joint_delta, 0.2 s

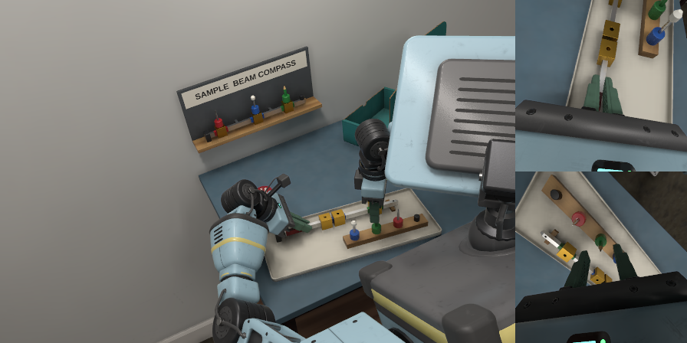R joints 126 20 -90 94 -86 91 -156, 512 -52 92, 1 0 -100, -77 64 -1, 39. L joints 90 19 -41 65 -94 90 -69, 617 90 25, -11 -68 -73, -98 17 -1, 7. Torso joints 335. Base. Camera -177 389 898, 76 -20 -62, -38 -91 -17

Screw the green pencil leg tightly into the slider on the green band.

R475502486503476479501500 L500500500500500500500493 B500500500
